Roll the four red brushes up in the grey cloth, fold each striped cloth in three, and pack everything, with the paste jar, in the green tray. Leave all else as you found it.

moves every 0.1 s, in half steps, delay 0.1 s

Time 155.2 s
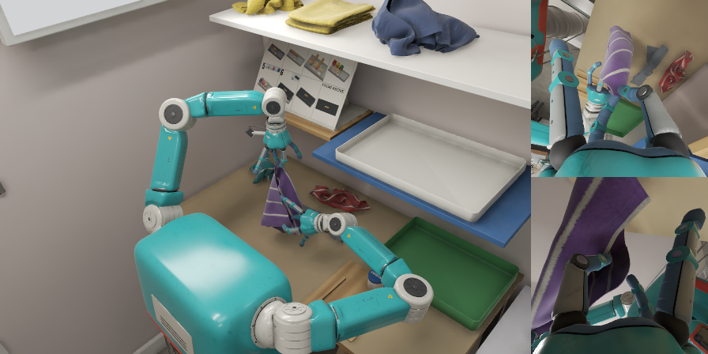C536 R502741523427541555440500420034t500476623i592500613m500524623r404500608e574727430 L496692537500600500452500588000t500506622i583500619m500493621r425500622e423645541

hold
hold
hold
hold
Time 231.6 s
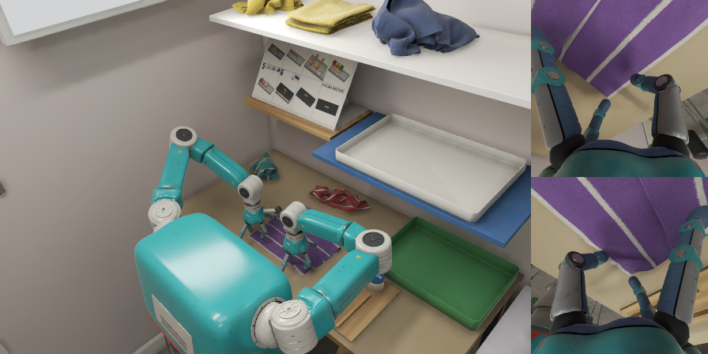C536 R505776510500600500570500429044t500471623i594500610m500529623r408500612e556715460 L470776547501600500569499428044t500529623i596500609m500471623r404500608e411693580

R500498497500502500500
L499498499
hold
hold
R496500501 L499502499
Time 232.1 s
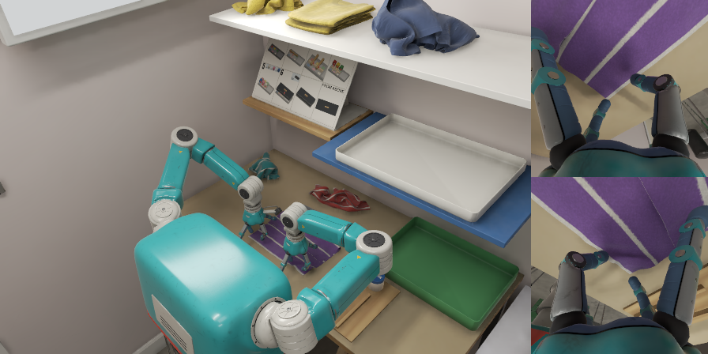C536 R505777510500600500569500427044t500471623i594500610m500529623r408500612e557715459 L470776547500600500569499428044t500529623i596500609m500471623r404500608e411693580

R496506504 L499506499
R496512504 L499512499
R497516503 L499516499
R496516501 L499516499
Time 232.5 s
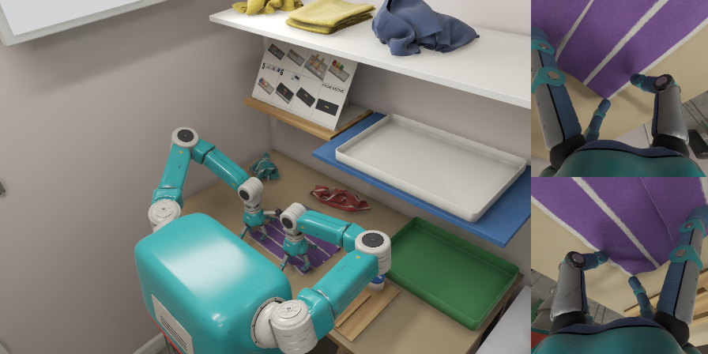C536 R505779511500600500569500427044t500471623i594500610m500529623r408500612e556717460 L470779547500600500569499428044t500529623i596500609m500471623r404500608e412695580

R496512501 L500512500
R497508500 L500508500
R500506500 L499506499
R500506500
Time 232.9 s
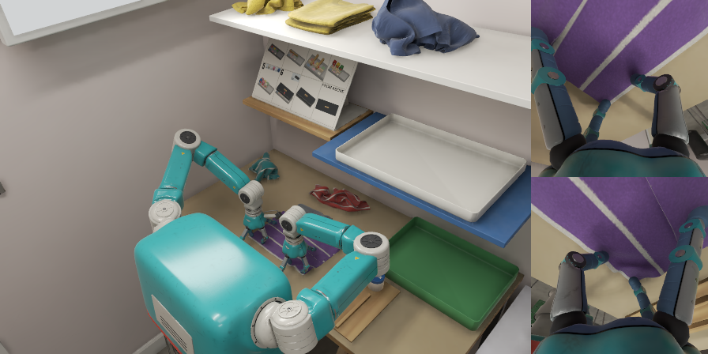C536 R504781511500600500569500427044t500472623i594500610m500530623r408500612e555718461 L470781547500600500569500428044t500529623i596500609m500471623r404500608e413696581

Ri502500498
Rt500504499i501500499m500494499r497500497
Rt500507498i498500501m500489497r499500500 Lt500496499i499500501m500506499r501500501
Rt500511496i496500503m500483494r502500502 Lt500492498i496500503m500511497r503500503
Rt500516494i495500504m500479491r504500503 Lt500486495i495500504m500519493r505500504
